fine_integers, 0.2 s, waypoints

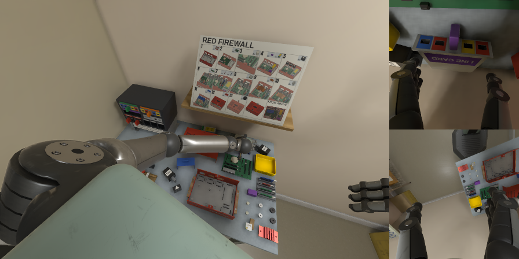R 383 -273 1329, 0 0 -100, 0 100 0, 126, tips 0 -75 145, 23 74 147, 0 74 147, -23 74 147. L 715 83 920, 68 10 -73, -18 98 -3, 126, tips 0 76 145, 23 -74 147, 0 -74 146, -23 -74 146. Base. Camera 119 42 1653, 53 36 -76, 56 -83 0
38326,-27274,132868,-3,-31395,-1,12610,0,-7532,14509,2303,7365,14673,0,7365,14673,-2303,7365,14673,71537,8268,92024,-2272,23747,478,12610,0,7559,14498,2303,-7404,14687,0,-7430,14645,-2303,-7379,14625,0,0,0

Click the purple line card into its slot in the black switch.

38337,-27268,132867,-2,-31403,14,12610,0,-7528,14510,2303,7360,14675,0,7360,14675,-2303,7360,14675,71985,8302,91534,-2372,24438,353,12610,0,7526,14503,2303,-7316,14694,0,-7343,14652,-2303,-7372,14631,6,9,2
